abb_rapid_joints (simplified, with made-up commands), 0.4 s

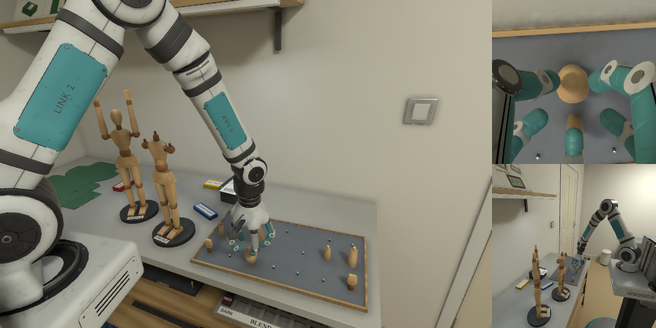R joints 36 31 123 13 24 -75, 432 -240 85, 9 5 -99, 89 45 10, 49, tips 0 -33 147, 31 -10 146, 19 26 147, -19 26 147, -31 -10 146. Torso joints 752. Camera -141 -408 600, 88 26 -41, 26 -96 -4
MoveAbsJ [35.9,31.0,122.8,13.2,24.0,-74.9], v10, fine, tool0;
g_MoveTo 49.3;
Set_thumb [0.0,-32.8,146.6];
Set_index [31.5,-9.8,146.3];
Set_middle [19.2,26.2,146.6];
Set_ring [-19.4,26.4,146.7];
Set_little [-31.0,-10.3,146.2];
Set_torso [751.7];

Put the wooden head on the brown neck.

MoveAbsJ [35.7,31.9,122.5,13.6,23.4,-75.1], v10, fine, tool0;
g_MoveTo 49.2;
Set_thumb [0.0,-32.9,146.6];
Set_index [31.6,-9.7,146.2];
Set_middle [19.2,26.4,146.5];
Set_ring [-19.2,26.1,146.8];
Set_little [-31.0,-9.6,146.2];
